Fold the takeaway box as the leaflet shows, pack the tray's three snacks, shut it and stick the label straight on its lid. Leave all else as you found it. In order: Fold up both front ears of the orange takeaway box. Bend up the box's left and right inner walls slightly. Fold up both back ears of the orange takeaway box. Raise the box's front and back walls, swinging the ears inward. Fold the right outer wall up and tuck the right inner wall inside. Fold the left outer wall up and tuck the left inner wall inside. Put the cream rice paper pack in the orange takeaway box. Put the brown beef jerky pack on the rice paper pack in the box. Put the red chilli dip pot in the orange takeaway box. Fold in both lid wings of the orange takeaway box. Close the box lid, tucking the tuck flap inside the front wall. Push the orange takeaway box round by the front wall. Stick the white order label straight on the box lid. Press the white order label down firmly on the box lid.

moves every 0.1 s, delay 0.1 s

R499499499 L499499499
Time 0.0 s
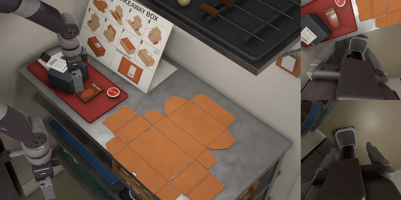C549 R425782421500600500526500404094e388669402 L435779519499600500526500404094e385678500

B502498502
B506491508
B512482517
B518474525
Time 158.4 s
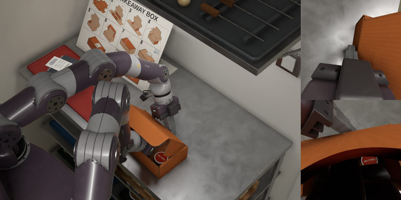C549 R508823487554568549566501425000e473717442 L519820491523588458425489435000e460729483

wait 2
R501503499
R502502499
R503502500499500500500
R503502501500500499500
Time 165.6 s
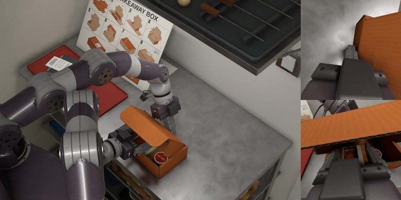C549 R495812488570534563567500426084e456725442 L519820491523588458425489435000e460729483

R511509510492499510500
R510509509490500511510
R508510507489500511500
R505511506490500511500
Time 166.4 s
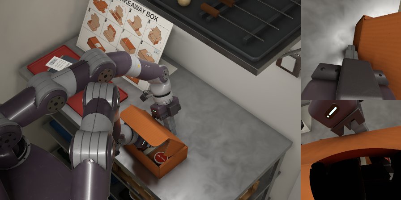C549 R502822495555566551567500426094e468719443 L519820491523588458425489435000e460728483

R499508499497500503500
R500507499
R500504499
hold
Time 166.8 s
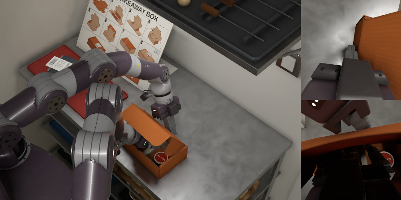C549 R502825495553570548567500426094e468720443 L519820491523588458425489435000e460729483

hold
R500499499500500500497
hold
R500499499500500500497
R500498499500500500497
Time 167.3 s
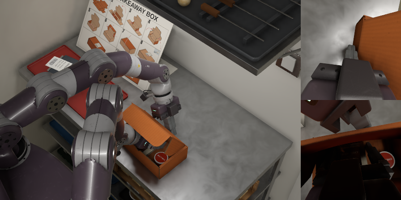C549 R502826495553570548567500426090e469720443 L519820491523588458425489435000e460729483

R500498499500500500497
R500499499500500500497
R499499499500500500497
R499499499500500500497
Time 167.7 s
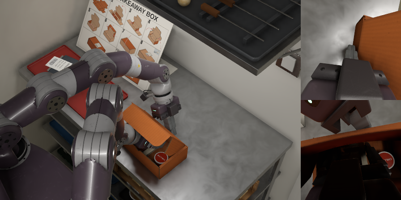C549 R502825495552570548567500426085e469720443 L519820491523588458425489435000e460729483

hold
R500499499501500500497
hold
R501499500
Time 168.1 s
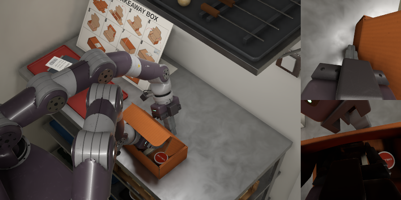C549 R501825495552570548567501426084e469720443 L519820491523588458425489435000e460729483

R502499501
R503499502500500500500
R503499502
R503499502
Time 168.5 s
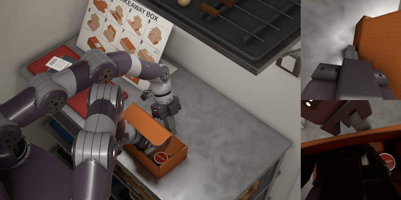C549 R503825496552570548567500426084e469721443 L519820491523588458425488435000e460729483

R502499501
hold
hold
R501499500500500500510
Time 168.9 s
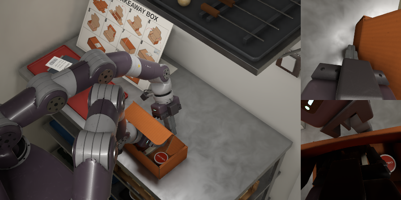C549 R503825496552570548568500426084e470721443 L519820491522588458425488435000e460729483

hold
hold
hold
R499498498
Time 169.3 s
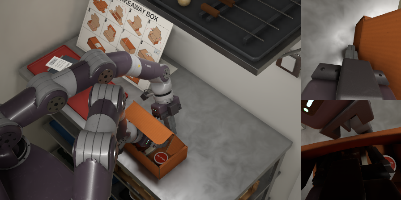C549 R503825497552571548568500426094e470721443 L519820491522588458425488435000e460729483

R498494497501500499500
R497490496502500498500
R496489496503500496500
R496490495504500495500
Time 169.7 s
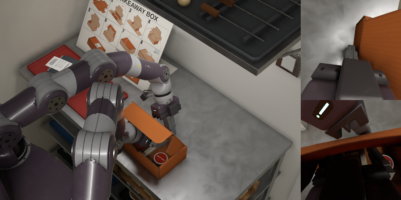C549 R502822496554568550567500426094e468719443 L519820491523588458425488435000e460729483

R497490494505500495500
R497489493506500493490
R496488492508500491500
R494488491510500489500
